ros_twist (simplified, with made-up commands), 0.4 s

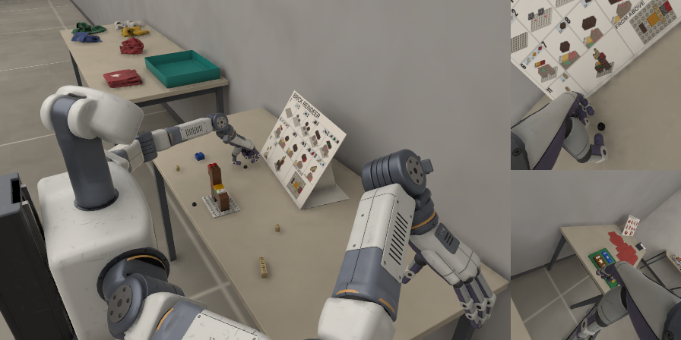R 498 -439 328, 0 0 -100, 42 -91 0, 96, tips 15 -12 123, 21 106 124, 4 106 125, -13 107 122, -28 104 102. L 642 557 12, 0 0 -100, -97 23 0, 24, tips 16 -20 106, 16 -74 108, 6 -43 74, -10 -40 66, -22 -39 59. Base. Camera 25 -700 853, 39 75 -53, 88 -48 -2

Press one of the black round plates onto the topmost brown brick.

right_twist: {linear: {x: 0.000, y: 0.000, z: 0.000}, angular: {x: 0.00, y: 0.00, z: 0.00}}
right_gripper: {position: 0.096}
right_thumb: {thumb_x: 0.000, thumb_y: 0.000, thumb_z: 0.000}
right_index: {index_x: 0.000, index_y: 0.000, index_z: 0.000}
right_middle: {middle_x: 0.000, middle_y: 0.000, middle_z: 0.000}
right_ring: {ring_x: 0.000, ring_y: 0.000, ring_z: 0.000}
right_little: {little_x: 0.000, little_y: 0.000, little_z: 0.000}
left_twist: {linear: {x: -0.003, y: 0.000, z: -0.016}, angular: {x: 0.00, y: 0.00, z: 0.00}}
left_gripper: {position: 0.020}
left_thumb: {thumb_x: 0.003, thumb_y: -0.011, thumb_z: -0.001}
left_index: {index_x: 0.002, index_y: 0.014, index_z: -0.001}
left_middle: {middle_x: 0.000, middle_y: 0.000, middle_z: 0.000}
left_ring: {ring_x: 0.000, ring_y: 0.000, ring_z: 0.000}
left_little: {little_x: 0.000, little_y: 0.000, little_z: 0.000}
cmd_vel: {linear: {x: 0.000, y: 0.000}, angular: {z: 0.000}}
